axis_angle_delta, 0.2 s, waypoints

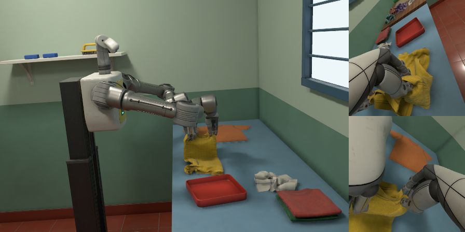R 599 86 940, 0 -1 -100, 24 97 -1, 3, tips 18 44 132, 25 63 135, 6 64 135, -11 58 131. L 473 63 932, 1 0 -100, -37 93 0, 3, tips 18 -44 133, 25 -62 135, 7 -63 135, -11 -59 131. Base. Camera 406 -1787 1482, 0 98 -22, 100 -1 -7

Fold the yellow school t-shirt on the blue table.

right position: 0.1 -2.5 2.5; rotation: -0.28 0.96 0.07 0.4; gripper: 0.0; thumb: 0.0 1.1 -0.4; index: -0.2 -0.9 -0.3; middle: 0.0 -0.4 -0.2; ring: 0.0 0.0 0.0
left position: 0.0 -2.2 2.5; rotation: 0.60 0.80 -0.01 0.7; gripper: 0.0; thumb: 0.1 -1.1 -0.4; index: -0.1 0.7 -0.3; middle: 0.0 0.4 -0.1; ring: 0.0 0.1 0.0
base: 0.0 0.0 0.0
